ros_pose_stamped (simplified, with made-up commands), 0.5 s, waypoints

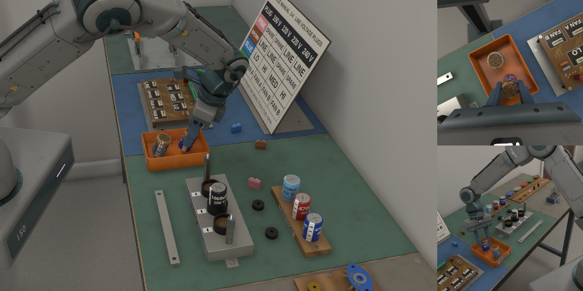R 448 268 902, -37 0 -93, 0 100 0, 34. Base. Camera 620 -697 1592, -8 80 -59, 99 14 4
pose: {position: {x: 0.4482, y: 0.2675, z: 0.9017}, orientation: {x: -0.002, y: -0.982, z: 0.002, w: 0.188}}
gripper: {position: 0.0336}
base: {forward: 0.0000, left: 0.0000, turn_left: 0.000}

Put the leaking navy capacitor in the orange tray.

pose: {position: {x: 0.4485, y: 0.2675, z: 0.8944}, orientation: {x: -0.002, y: -0.982, z: 0.001, w: 0.187}}
gripper: {position: 0.0196}
